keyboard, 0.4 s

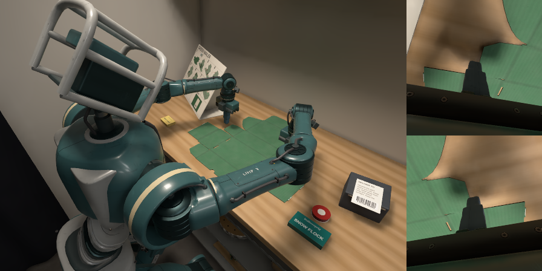R 328 647 694, 0 100 -1, 64 -1 -77, 0. L 96 647 972, 0 100 0, 64 1 -76, 0. Base. Camera 687, -2 60 80, 100 3 0

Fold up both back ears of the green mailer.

R> d1 f25 s2 L> a2 f24 w2
